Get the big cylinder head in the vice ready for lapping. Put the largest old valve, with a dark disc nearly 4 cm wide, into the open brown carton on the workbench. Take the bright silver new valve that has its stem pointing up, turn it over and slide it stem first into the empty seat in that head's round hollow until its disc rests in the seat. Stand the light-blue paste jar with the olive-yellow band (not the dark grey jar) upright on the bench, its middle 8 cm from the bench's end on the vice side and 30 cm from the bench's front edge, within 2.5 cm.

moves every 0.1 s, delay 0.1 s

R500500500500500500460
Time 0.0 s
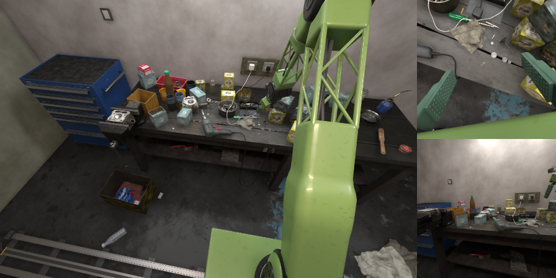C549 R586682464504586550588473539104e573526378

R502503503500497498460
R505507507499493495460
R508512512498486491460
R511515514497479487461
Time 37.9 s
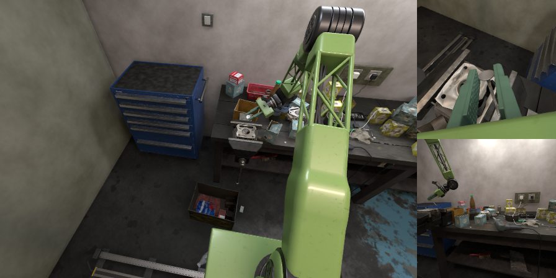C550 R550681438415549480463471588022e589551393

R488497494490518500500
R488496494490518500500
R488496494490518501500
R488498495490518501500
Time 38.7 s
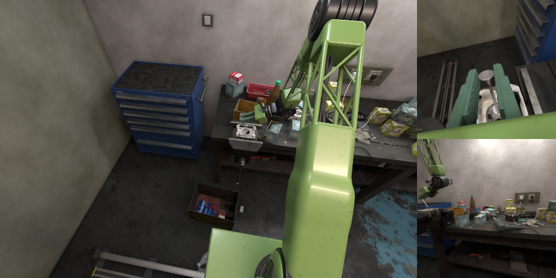C549 R541680433413547514516501599022e586542388

R504507499
hold
hold
hold
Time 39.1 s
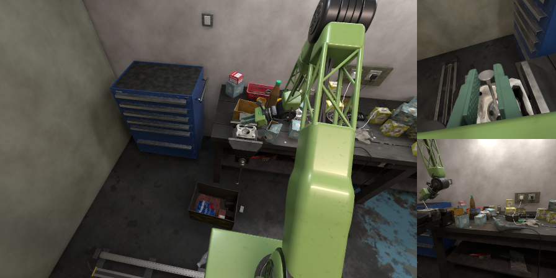C550 R542683433413547514517502599022e587543388

R502506500
R504511500500501500500
R505513501
R505512500
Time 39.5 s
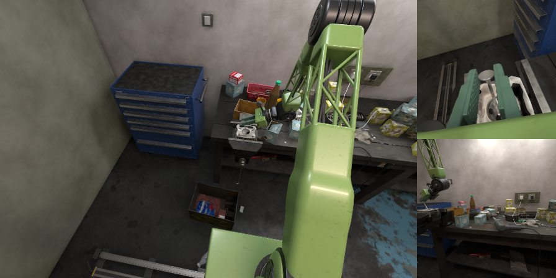C550 R543686433413547515518502598022e589546390

R505510499
R505509499
hold
hold
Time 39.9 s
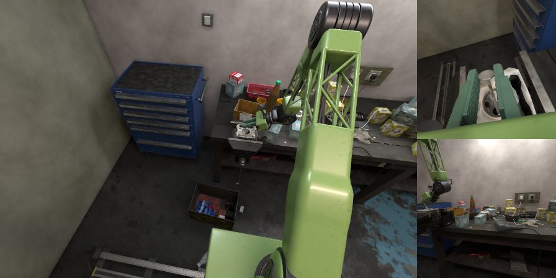C549 R545690433413547515518502598022e591550391

R500500500
hold
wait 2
R501501500
R502502501
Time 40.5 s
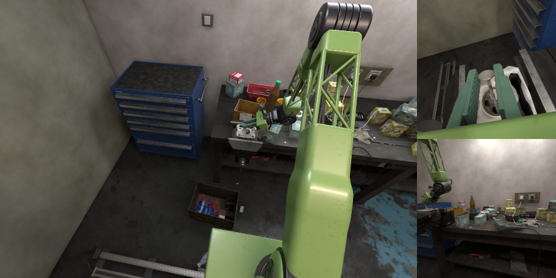C549 R545690433413547515518501598022e591550391

R502503500
R502504500
R502505500
R503506500
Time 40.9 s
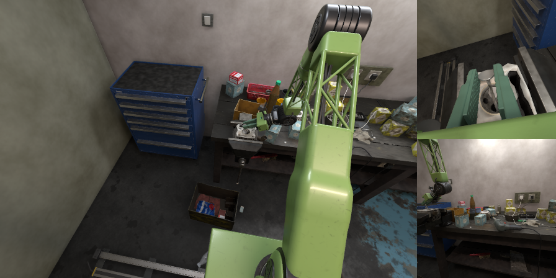C549 R546692433413547515518501598022e592551392

R504508499
R505510499
R506511499
R506511499
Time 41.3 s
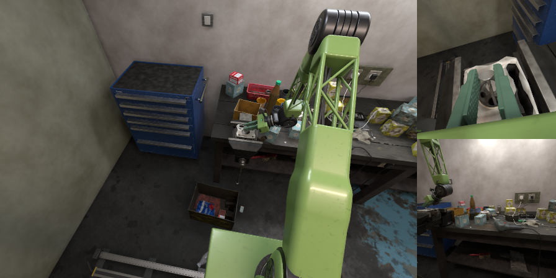C550 R548696432413547515518501598022e594555393

R506511499
R505510499
hold
hold
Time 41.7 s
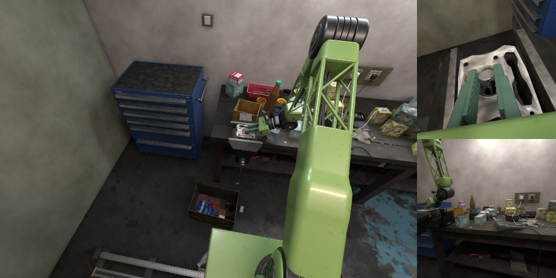C550 R550700432413547515518502598022e596558394

hold
hold
R500500500500500500510
R500500500500500500508
hold
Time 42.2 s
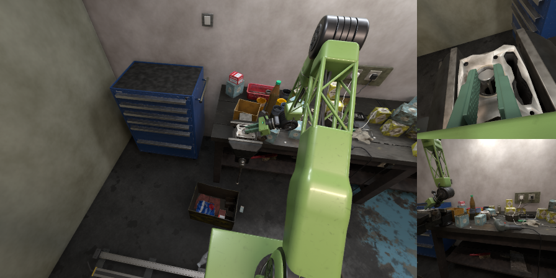C549 R550700432413547515518502598023e596558394

hold
hold
hold
R500491500500500500540
R501481501502499499540
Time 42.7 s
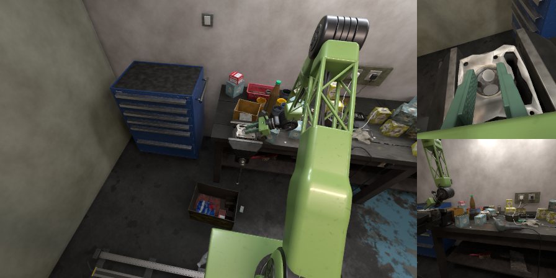C550 R550699432413547515518502598030e596557393

R505475504508497497540
R510476510514494494540
R518482517519491490536
R523490521523489488500
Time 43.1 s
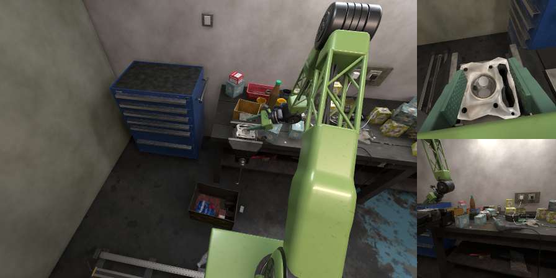C550 R553689435416551517511485598071e595549389

R525497523525488487500
R524501522525488486500
R522501520524487486500
R521502519523486485500
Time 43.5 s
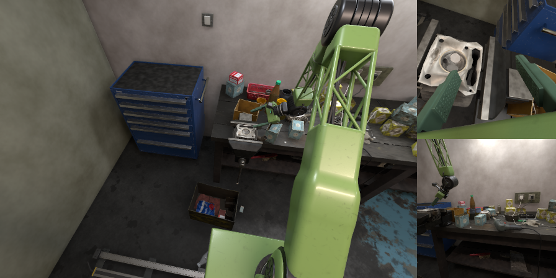C549 R565688446424561523482447583086e598544386

R520504520523486485500
R519504518522486485500
R519504518521485484500
R519504517521484483500
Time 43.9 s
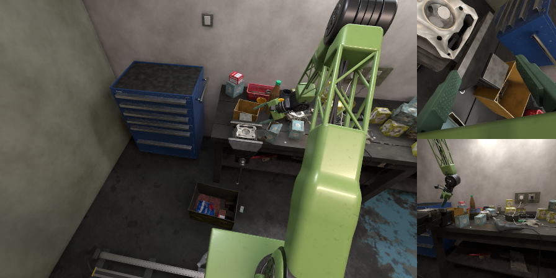C549 R574690454434569529452431554086e598544385

R519505516520483483500
R519504516519483483500
R518504516518483483500
R518504516518482482500
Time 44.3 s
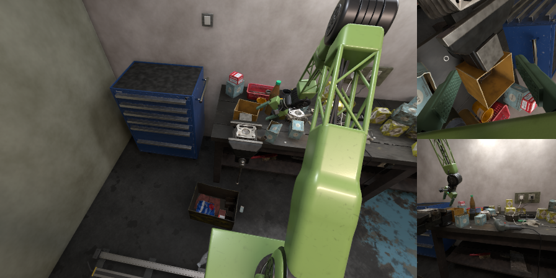C549 R582692461444576534425437517086e598544385

R518504516517481482500
R518504516516481482500
R518504515515481481500
R517504515514480481500
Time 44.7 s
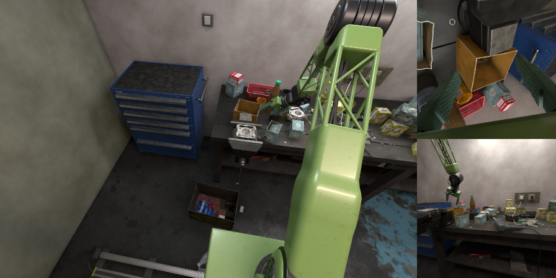C549 R591694468455581539410461479086e598545386

R517504515513479481500
R518504515512479480500
R518503515511479480500
R517503515510479480500
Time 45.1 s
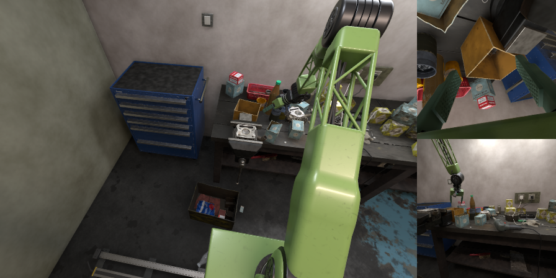C549 R599695475467585541416494445086e598546387

R518504515510479480500
R518504515509478480500
R518503515507478480500
R518503516506478480500
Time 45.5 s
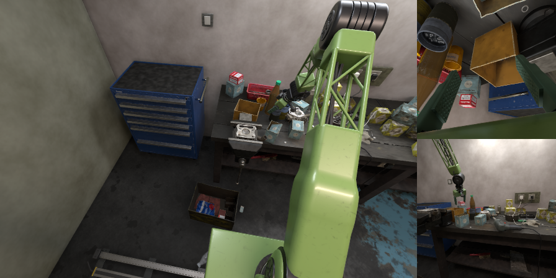C549 R606697481479587544442525422086e598549388

R518503515505477480500
R519503515504477480500
R519504516504478480500
R520504516503477480500
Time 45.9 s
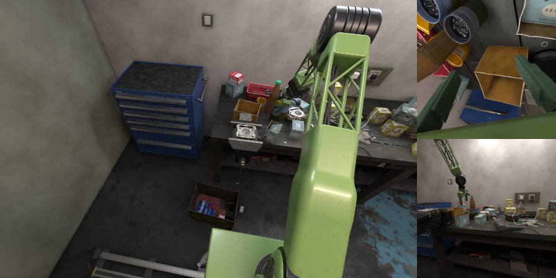C549 R615698488491589544483542411086e598552391

R520504516501477480500
R520503516500477480500
R520504517500478480500
R521505517499478480500
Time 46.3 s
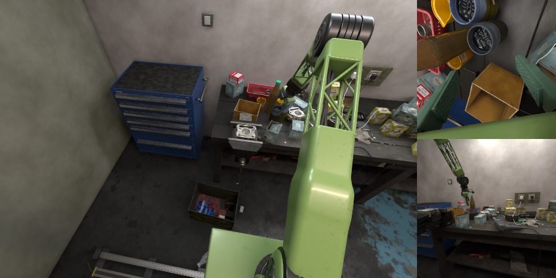C549 R624700496502590543528541413086e598558394

R521505518498478481500
R521504518498479482500
R522506519497479482500
R524507521496478482500
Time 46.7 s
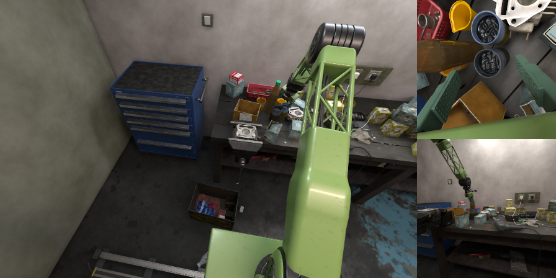C549 R632702503512590542561527426086e598563396

R523509521495480483500
R520510519496483485500
R514509516497487489500
R510507511498492493500
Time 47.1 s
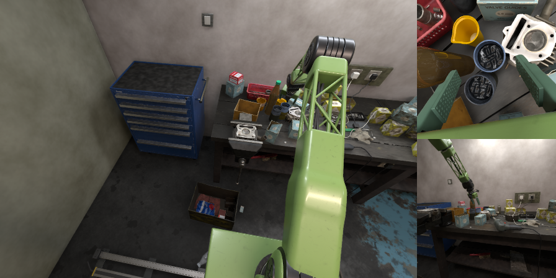C549 R641706511521589541584505446086e600574401

R506505506499496496500
hold
hold
R501507503
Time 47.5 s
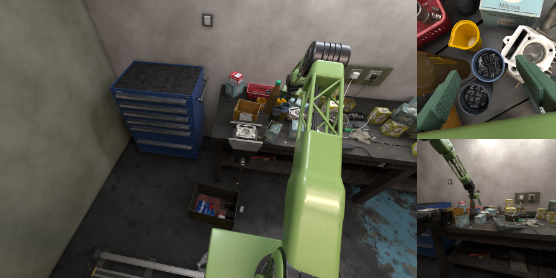C549 R643707514523588541587500451086e600579402

R503516506
R504525508
R505528508
R504527507
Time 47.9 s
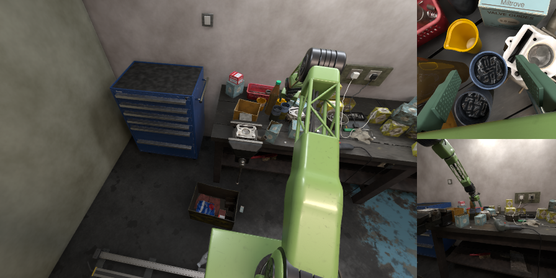C549 R645715516523588541587500451086e601586404

R503524504
R501518502
R501513502
R500508501
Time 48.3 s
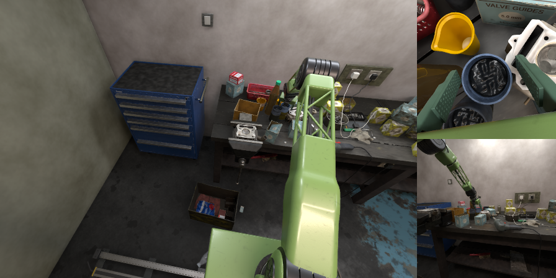C549 R646725518523588541587500451086e603597407

hold
hold
hold
hold
R500500500500500500475
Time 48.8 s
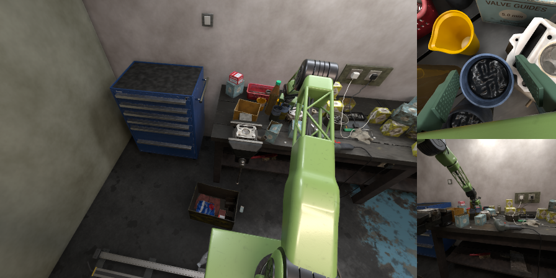C549 R646726518523588541587500451086e603597407

hold
hold
hold
hold
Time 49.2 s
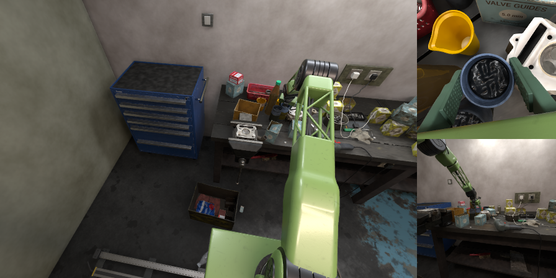C549 R646726518524588541587500451068e603597407

hold
R500500499500500500493
R500500499500500500504
R500500500
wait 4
R500490500
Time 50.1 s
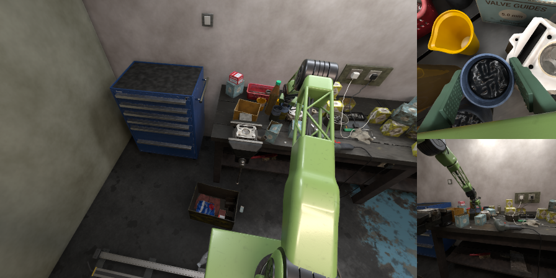C549 R646726518524588541587500451068e603597407

R500479501
R500463502
R500452502
R500445502
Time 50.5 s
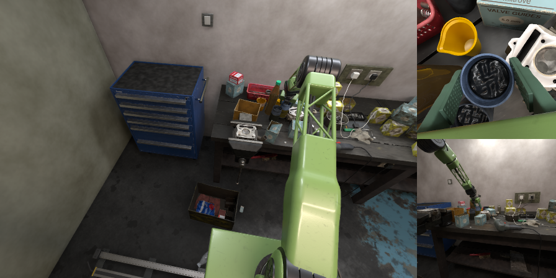C550 R646715519523588541587500451068e602588405

R499443502
R496445501
R491448496500499500500
R477461486
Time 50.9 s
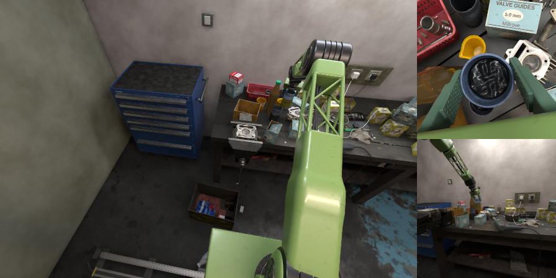C550 R645694519523588540587500451068e600576401

R463477478500498500500
R452488484500497500500
R447493495
R445497504499498500500
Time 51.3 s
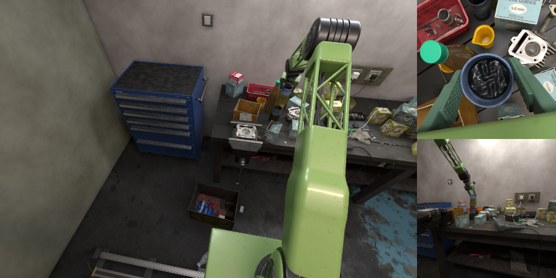C549 R628682513522588542589500454068e588557397

R445496509500497500500
R445495511500497501500
R446495513500497501500
R446496514500496500500
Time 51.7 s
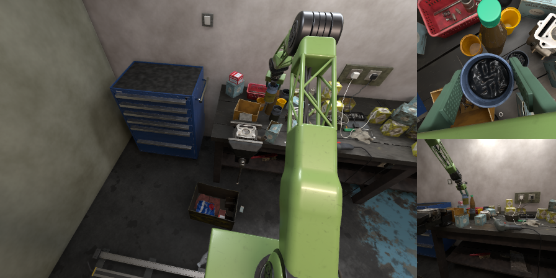C549 R603681517520589542590500457068e573556399

R447495515500496500500
R447494516500497500500
R447495516500497500500
R447495516501496500500
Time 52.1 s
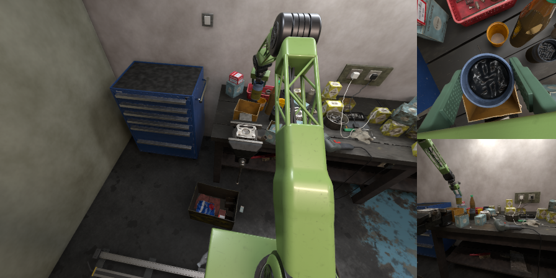C549 R580679524518589543592500462068e559559401

R447496516501496500500
R448502516500497500500
R449510516500497500500
R454520515501497500500
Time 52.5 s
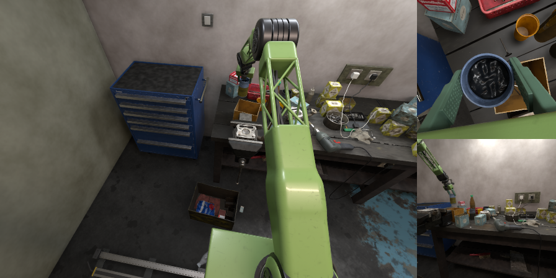C549 R559679530516589544594500466068e549563404

R459529513500497500500
R468540510500497500500
R475547508501497500500
R484550504501497500500
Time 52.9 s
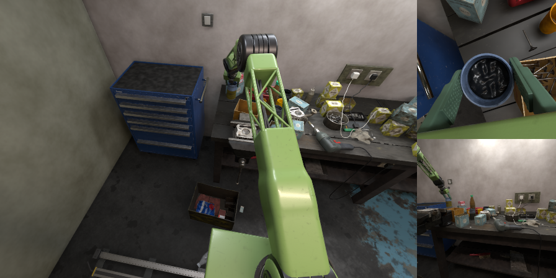C550 R541692536514589544596500471068e539577409

R489551503500498500500
R494548501500498500500
R497540500
R500528499
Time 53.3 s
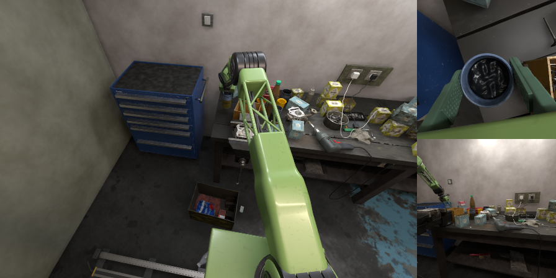C550 R535717538512588546597500474068e535597415

R500519499
R500512499
R500507499
hold
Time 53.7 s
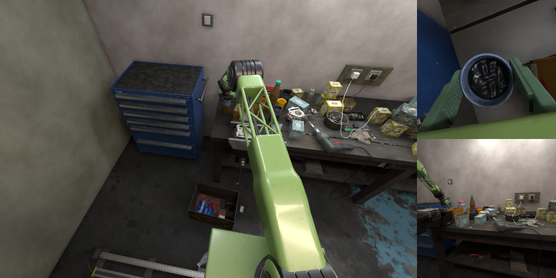C550 R535726538512588546597500474068e535602416

hold
hold
hold
R501501500499500500516
hold
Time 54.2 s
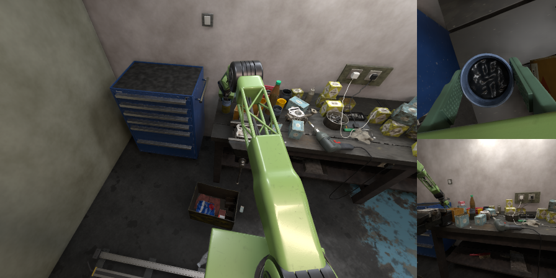C549 R535726538512588545597500475068e535602416

R500501500500500500500
hold
hold
hold
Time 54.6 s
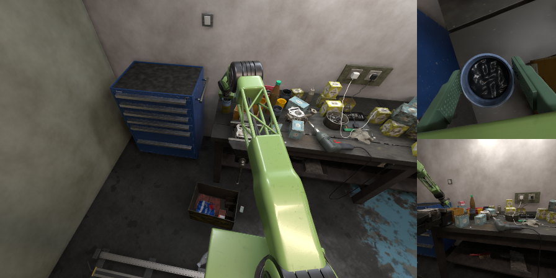C549 R535726538512588545597500475084e535602416

hold
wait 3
R500493499
R500485498
R499474496
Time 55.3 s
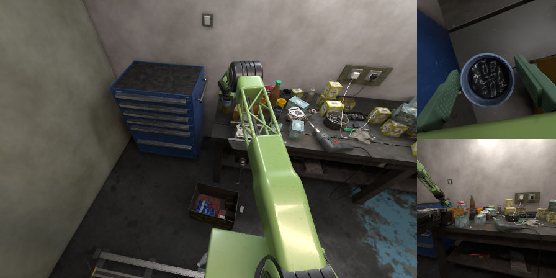C550 R535724538512588545597500475084e535599415

R498468494
R497463490
R497461486
R497464487
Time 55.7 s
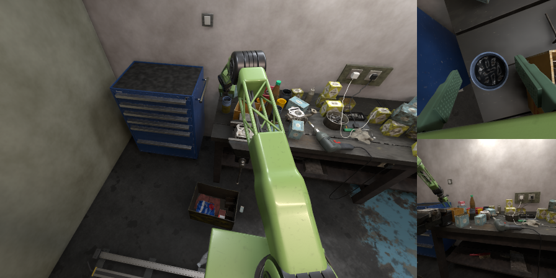C549 R534710534512588546597500475084e535584411

R497470489
R498480492
R499487495
R499494498
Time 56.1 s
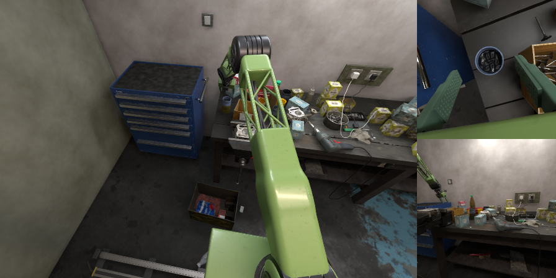C549 R533699530512588546597500475084e534575408

hold
R500500500
hold
hold
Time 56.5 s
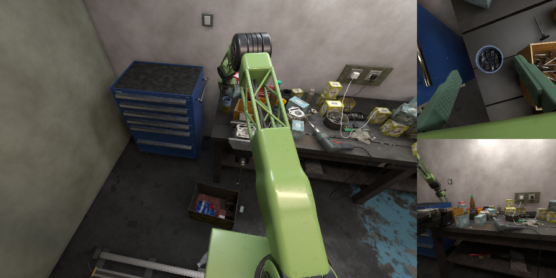C549 R533697530512588545597500475084e534573408

hold
hold
hold
hold
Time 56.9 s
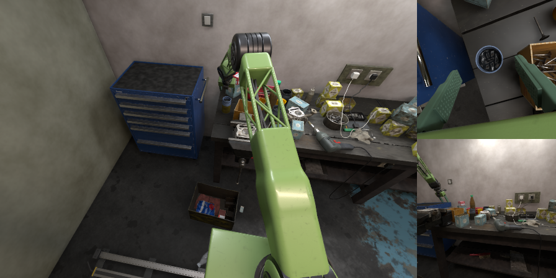C549 R533697530512588545597500475084e534573408

hold
